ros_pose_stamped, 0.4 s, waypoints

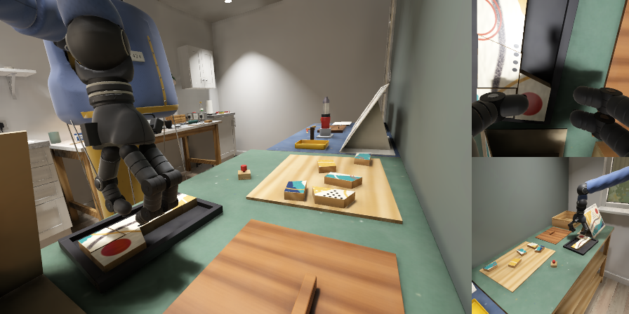R 640 -555 76, 11 -6 -99, 99 -8 12, 49, tips 0 -36 159, 15 35 160, -15 34 161. Camera 929 -769 242, -43 87 -25, 90 42 -7
pose: {position: {x: 0.6403, y: -0.5551, z: 0.0756}, orientation: {x: 0.735, y: 0.675, z: 0.020, w: 0.061}}
gripper: {position: 0.0486}
thumb: {thumb_x: 0.0000, thumb_y: -0.0364, thumb_z: 0.1590}
index: {index_x: 0.0152, index_y: 0.0350, index_z: 0.1603}
middle: {middle_x: -0.0152, middle_y: 0.0344, middle_z: 0.1606}

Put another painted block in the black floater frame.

pose: {position: {x: 0.7049, y: -0.4808, z: 0.1056}, orientation: {x: 0.579, y: 0.789, z: 0.052, w: 0.200}}
gripper: {position: 0.0490}
thumb: {thumb_x: 0.0000, thumb_y: -0.0366, thumb_z: 0.1591}
index: {index_x: 0.0152, index_y: 0.0351, index_z: 0.1602}
middle: {middle_x: -0.0152, middle_y: 0.0340, middle_z: 0.1606}
